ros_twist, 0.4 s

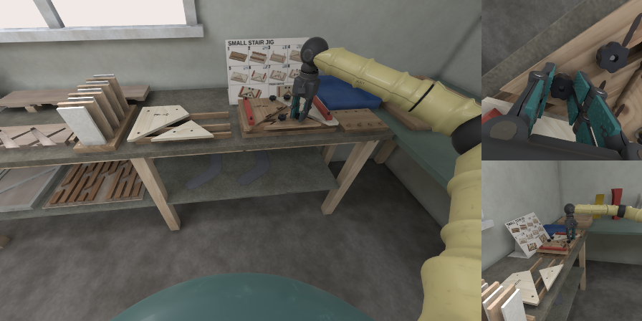R 818 -273 70, 0 0 -100, 72 70 0, 28. Base. Head -2 45. Camera 132 -4 494, 71 -3 -71, -4 -100 0

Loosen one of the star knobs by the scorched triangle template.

twist: {linear: {x: -0.002, y: -0.002, z: 0.000}, angular: {x: -0.02, y: 0.02, z: 1.91}}
gripper: {position: 0.044}
cmd_vel: {linear: {x: 0.000, y: 0.000}, angular: {z: 0.000}}
head: {pan: 0.00, tilt: 0.00}
